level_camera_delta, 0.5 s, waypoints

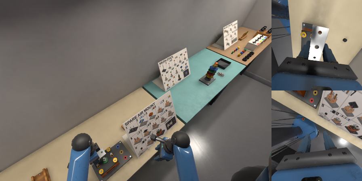R 121 752 208, -31 95 2, 20 5 98, 44. L -226 763 192, 0 100 -1, -64 1 77, 44. Base. Camera 1765, 0 74 67, 100 0 0

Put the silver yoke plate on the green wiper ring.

R500500500 L542513506501500500490
